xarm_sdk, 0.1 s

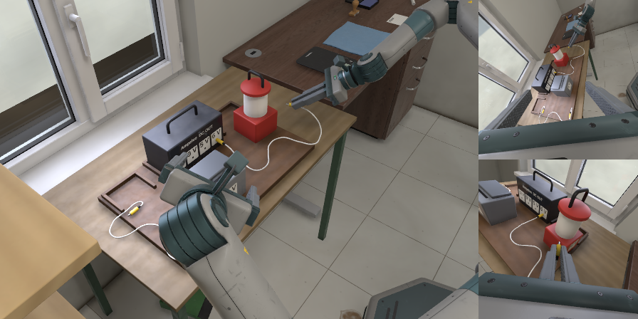R 682 -277 913, 79 22 -58, 35 -93 11, 11. L 637 349 1183, 31 -79 -53, -92 -12 -36, 128. Base. Camera 367 818 1741, 31 -65 -69, -91 -42 -2
right.set_servo_cartesian([682.2, -277.4, 912.8, 168.9, -53.9, 29.4])
right.set_gripper_position(70)
left.set_servo_cartesian([637.2, 348.6, 1182.6, -145.5, -50.2, -110.4])
left.set_gripper_position(850)
base.move(0.0, 0.0, 0.0)

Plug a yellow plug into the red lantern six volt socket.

right.set_servo_cartesian([706.2, -310.8, 911.7, 165.9, -54.1, 43.8])
right.set_gripper_position(3)
left.set_servo_cartesian([637.5, 348.6, 1182.5, -145.4, -50.2, -110.5])
base.move(0.2, 0.0, 0.0)
